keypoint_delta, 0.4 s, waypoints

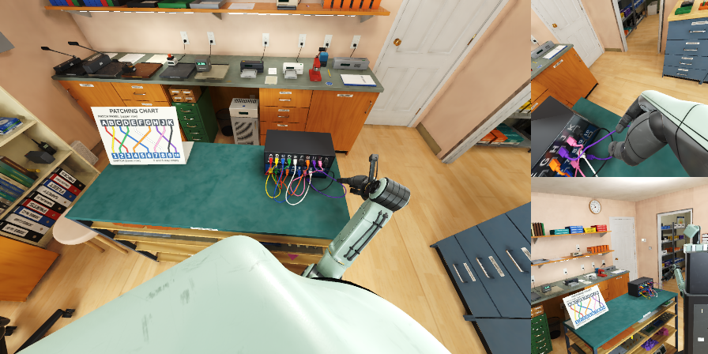R 321 576 430, -47 64 60, 88 42 23, 10, tips 20 36 149, 21 77 150, 8 53 90, -13 48 79. Base. Head 59 52. Camera 1606, 0 79 62, 100 0 0

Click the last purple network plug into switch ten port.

R494503497499502498508503502t500500500i500500500m500500500r500500500 B500500500
